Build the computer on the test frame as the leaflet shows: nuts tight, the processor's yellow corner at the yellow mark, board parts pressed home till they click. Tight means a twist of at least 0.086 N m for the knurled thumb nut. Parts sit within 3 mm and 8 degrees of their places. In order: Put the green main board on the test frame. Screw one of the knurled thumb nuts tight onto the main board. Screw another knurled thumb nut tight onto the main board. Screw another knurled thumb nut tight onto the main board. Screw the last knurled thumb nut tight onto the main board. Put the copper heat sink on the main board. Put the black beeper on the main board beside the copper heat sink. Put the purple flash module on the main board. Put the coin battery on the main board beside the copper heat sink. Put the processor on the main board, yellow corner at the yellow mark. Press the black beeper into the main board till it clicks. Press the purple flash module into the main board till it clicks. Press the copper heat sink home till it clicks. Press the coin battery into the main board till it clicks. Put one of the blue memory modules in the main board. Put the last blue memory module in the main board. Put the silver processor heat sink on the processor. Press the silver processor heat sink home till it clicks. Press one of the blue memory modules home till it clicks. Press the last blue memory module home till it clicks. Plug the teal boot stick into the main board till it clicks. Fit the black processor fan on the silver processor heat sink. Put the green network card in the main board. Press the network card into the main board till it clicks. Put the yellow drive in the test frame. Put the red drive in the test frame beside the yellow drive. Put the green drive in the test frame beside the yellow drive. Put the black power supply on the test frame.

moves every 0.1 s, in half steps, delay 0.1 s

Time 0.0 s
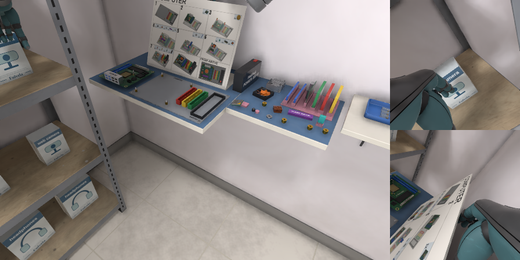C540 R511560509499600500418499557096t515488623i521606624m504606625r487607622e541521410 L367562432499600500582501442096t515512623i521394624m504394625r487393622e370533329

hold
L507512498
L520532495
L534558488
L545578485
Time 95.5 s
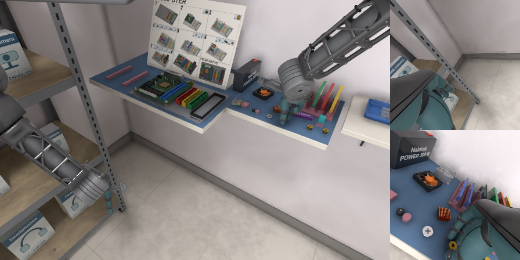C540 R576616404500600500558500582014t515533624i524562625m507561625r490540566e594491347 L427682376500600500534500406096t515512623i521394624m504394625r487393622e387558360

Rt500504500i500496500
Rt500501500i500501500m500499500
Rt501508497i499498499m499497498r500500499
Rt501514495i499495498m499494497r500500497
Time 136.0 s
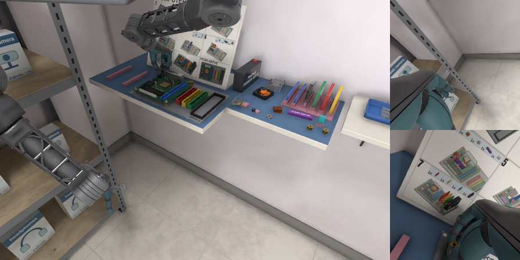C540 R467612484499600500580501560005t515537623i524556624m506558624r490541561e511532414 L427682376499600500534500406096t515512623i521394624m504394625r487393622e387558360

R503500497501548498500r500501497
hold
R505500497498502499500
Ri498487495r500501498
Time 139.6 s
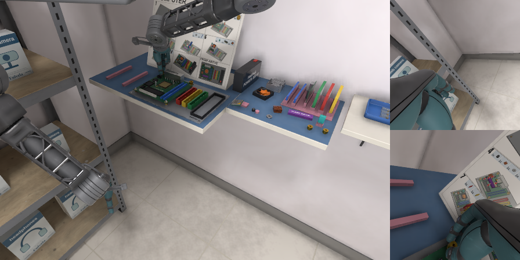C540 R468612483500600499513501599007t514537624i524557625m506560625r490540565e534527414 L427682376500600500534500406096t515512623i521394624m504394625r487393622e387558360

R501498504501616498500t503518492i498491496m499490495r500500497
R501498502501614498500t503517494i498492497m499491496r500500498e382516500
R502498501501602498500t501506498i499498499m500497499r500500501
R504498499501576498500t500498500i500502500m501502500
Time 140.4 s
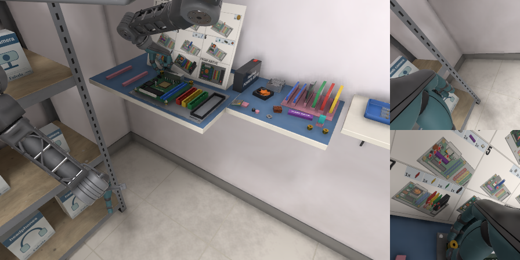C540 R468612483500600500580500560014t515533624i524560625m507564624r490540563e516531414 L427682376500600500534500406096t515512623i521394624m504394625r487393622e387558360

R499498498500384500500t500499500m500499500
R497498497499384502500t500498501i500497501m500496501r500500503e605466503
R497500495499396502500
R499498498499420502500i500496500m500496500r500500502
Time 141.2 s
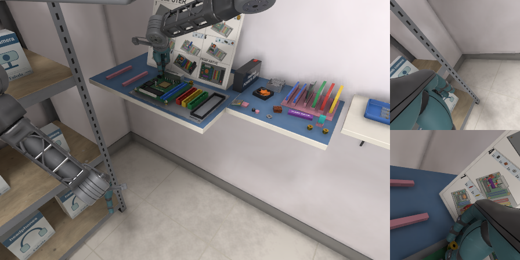C540 R467611483500600500512500599009t515535624i524556625m507561625r490540566e534527414 L427682376500600500534500406096t515512623i521394624m504394625r487393622e387558360

R502500501500616500500t503523490m499487494r500500497e393528499
R504500501501616498500t501517494i499493498m500490496
R504500499501602498500t499504499i500498499m500497499r500500501
R505502497499578498500t498497500i501502500m500502500
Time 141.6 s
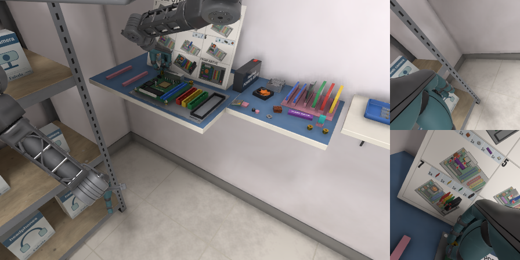C540 R467611484499600500580501560005t517538623i523554624m506560625r490540562e511531414 L427682376500600500534500406096t515512623i521394624m504394625r487393622e387558360

R503500497499518498500t498496500i500504500m500503500
R503500497501456498500e555502502
R505500497502412501500
R502500499500390500500
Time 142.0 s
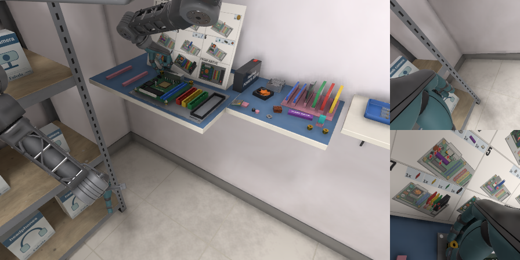C540 R468611483500600500581500559012t516534623i524559624m506563625r490540564e516531414 L427682376500600500534500406096t515512623i521394624m504394625r487393622e387558360

R498500499500382500500t500501500e617476502
R497500497500382500500t499502501i500498501m500496500r500500502
R497498497499396502500e583460505
R497498495499420502500t499497501m500496500
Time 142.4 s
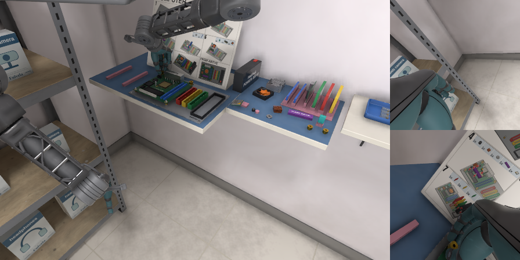C540 R467612483501600500514500599011t515534624i524558625m506561625r490540565e537526414 L427682376500600500534500406096t515512623i521394624m504394625r487393622e387558360

R499498498499478502500t500504499i500499499m500498499
R498500499499540502500t502515495i499494497m500494497r500500498
R498500499500586500500t503525490i498489495m499490494r500500497e439534496
R499500502500608500500t504525489i498489495m499488494
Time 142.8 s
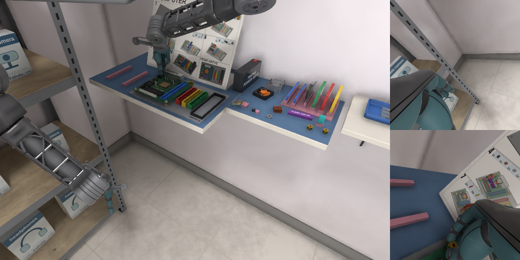C540 R468612483500600499512501599007t515536624i524556624m506560625r490540565e534528414 L427682376500600500534500406096t515512623i521394624m504394625r487393622e387558360

R501500502501616498500i497488496m499487494r500500497e390528500
R503498503501616498500t503523490r500500497
R503498503501604498500
R502500499501584498500i498488495r500500497e401486505
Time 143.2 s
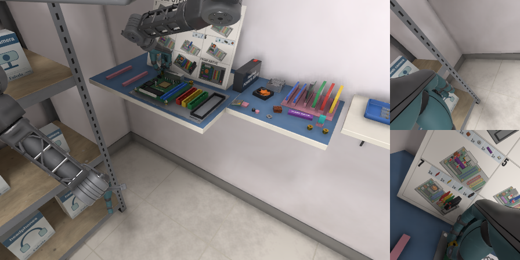C540 R467612484499600500580501560005t515537623i523556625m505558624r490540561e511532413 L427682376500600500534500406096t515512623i521394624m504394625r487393622e387558360

R503500497501548498500
hold
Rr500501498
hold
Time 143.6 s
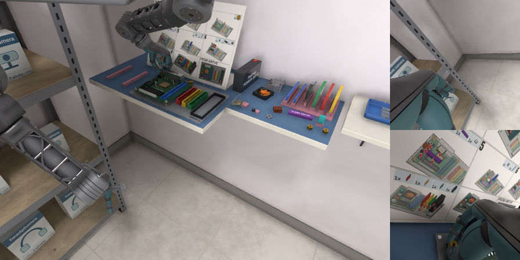C540 R467612484500600500594500534005t515537623i524556625m505558624r490541558e503530414 L427682376500600500534500406096t515512623i521394624m504394625r487393622e387559360

Rt502518493i497491496m500492496
R502500499498494499500t501506498i499497499m500497499r500499501
R502500499498486499500t500499500i500501500m500501500
R502500499500466500500t500497500i501503500m500503500
R502500499500442500500t499496500i500504500m500505500
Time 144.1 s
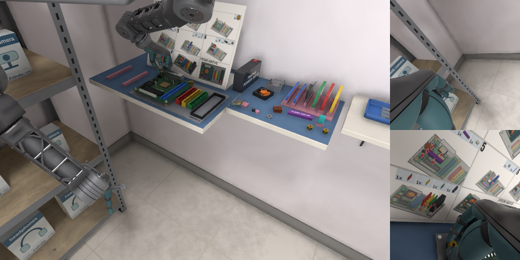C540 R468611484500600500592500539008t516535624i524557625m506559625r490540558e507530414 L427682376500600500534500406096t515512623i521394624m504394625r487393622e387558360

R500500500500414500500e601498502
R498500501500394500500m500501500
R498500499499384502500t500499500i500502500r500500502e615474503
R497498497499386502500t500503501i499496501m501496501r500500508
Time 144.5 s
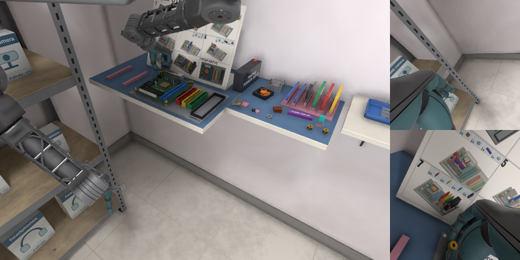C540 R468612484501600500550500586015t515532624i524561625m506563625r490540558e528529415 L427682376500600500534500406096t515512623i521394624m504394625r487393622e387558360

R497498495499398502500e581460505
R497498497501422502500i499496500m501496500
R498500499501482502500t500502499i500497499m500498499
R498500499499542502500t501511496i499494497m499495497r500500498
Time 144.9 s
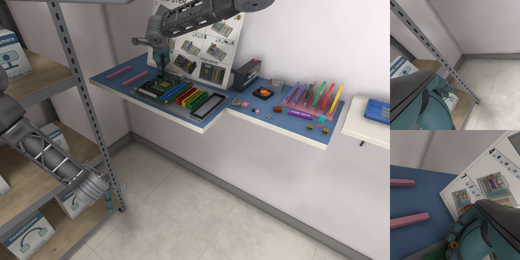C540 R468611483500600500490500599010t515534625i523557626m507560626r490540566e539523415 L427682376500600500534500406096t515512623i521394624m504394625r487393622e387558360

R498500501498586499500t502518493i498491496m499492496r500500497e439532496
R501500502500608500500t502520492i498491496m499489495
R503500503501618498500t502520492i498491497m499487494r500500497e393528499
R506500502501616498500t501516494i499494498m500489495
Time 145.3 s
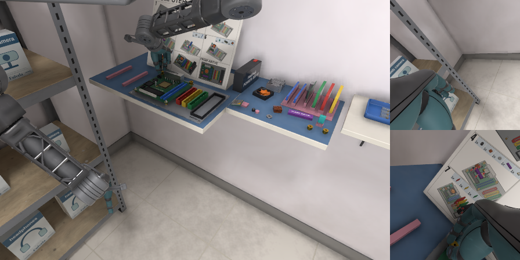C540 R467612483499600500550500587004t516538623i523554624m506561625r490540563e523530414 L427682376500600500534500406096t515512623i521394624m504394625r487393622e387559360

R506500500499602498500t500505498i500498499m500497498r500500501
R505502495499578498500t499499500i500502500m501502500
R503502497501518498500t499497500i500504500m500504500
R503500497500456500500t499497500m500504500e555500502
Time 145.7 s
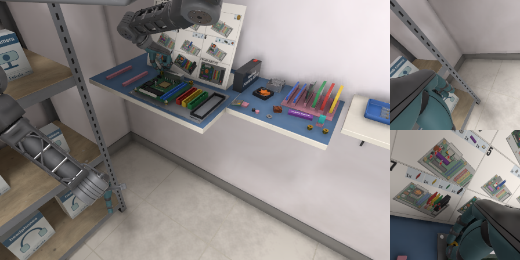C540 R467611484500600500592500539007t517536623i524556625m506562625r490540564e506531414 L427682376500600500534500406096t515512623i521394624m504394625r487393622e387559360

R505500497500410500500
R502500499500390500500m500501500e621486503
R497500497500382500500
R497498497500382500500t499498501i500499501m500495500r500500502e606466505
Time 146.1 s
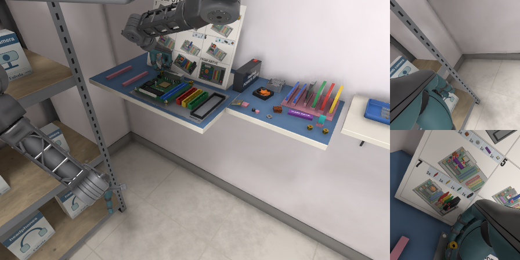C540 R468612483500600500552500586013t516533623i523558624m506565625r490540564e528529414 L427682376500600500534500406096t515512623i521394624m504394625r487393622e387558360

R497500495499394502500
R499498496499418502500t499498501m500495500
R497498497501478502500t500501500m501500500e516490500
R498500499499540502500t501511497i499495498m500496498r500500499
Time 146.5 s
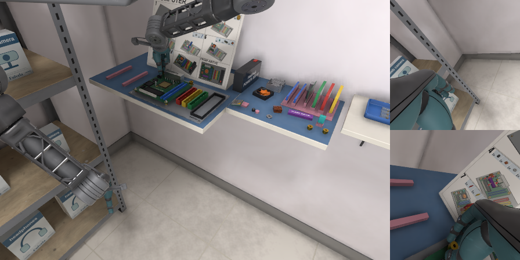C540 R468611483501600500490500600013t515531624i523557626m506560625r490540566e539524415 L427682376500600500534500406096t515512623i521394624m504394625r487393622e386559360

R496502499499586502500t502522492i498490496m499491495r500500497
R500500500500606500500t503527489i498487495m499487494e412536497
R502500501501616498500t503524490i498489495r500500497
R506500502499616498500t501516494i499493497m500490496
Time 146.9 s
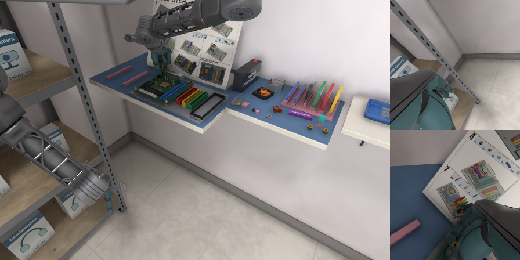C540 R467611484499600500550501587002t517539623i523552624m506560625r490540563e523530414 L427682376500600500534500406096t515512623i521394624m504394625r487393622e387558360

R507502498499602498500t498503499i499500500m500496498r500500501e386502501
R505504495499576498500t498496500i500504501m500501499
R505504495501516498500t498494501i500506501m500502499
R503504495501456498500
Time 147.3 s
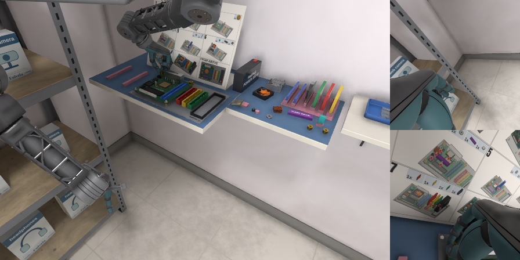C540 R467611484499600500592501540006t517537623i523554624m506562625r490540563e506530414 L427682376500600500534500406096t515512623i521394624m504394625r487393622e387558360

R505502495501412498500
R501500498500390500500t499499500e621488503
R499498498500380500500
R497498497500382500500t499502501i501498501m500497501r500500502e606464505
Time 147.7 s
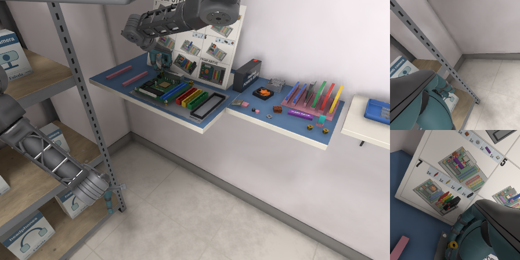C540 R468612483500600500552500586012t516534623i523558625m506563624r490540564e528529414 L427682376500600500534500406096t515512623i521394624m504394625r487393622e387558360

R497498495499394502500t499497501
R497498495499418502500m500496501r500500502
R499500498499478502500t500504499i499498499m500499499
R498500499499540502500t501516495i498494497m500494496r500500498e474514497
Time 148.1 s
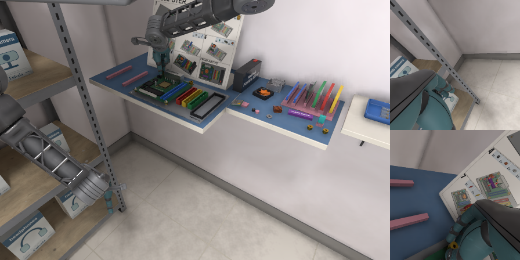C540 R468611483501600500490500600012t515531624i524557626m506560626r490540566e539524414 L427682376500600500534500406096t515512623i521394624m504394625r487393622e387559360

R498502499500586500500t503526490i498489495m499490494r500500497
R499500502500608500500t503525489i498488495m499488494e412534497
R501498502501616498500t504524490r500500497
R503498503501614498500t502517494i498493497m500490496
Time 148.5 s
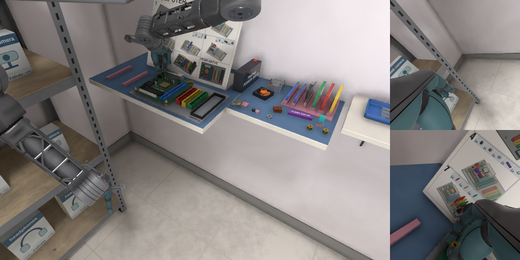C540 R467612483499600500550501586003t516539622i523552624m505560624r490540563e523531414 L427682376500600500534500406096t515512623i521394624m504394625r487393622e387559360

R507500498501602498500t498504499i500501500m500496499r500500501
R507504496499576498500t497495501i501506501m500500499e408490503
R507504496499516498500t497493501i501507502m500502499
R505504495501456498500
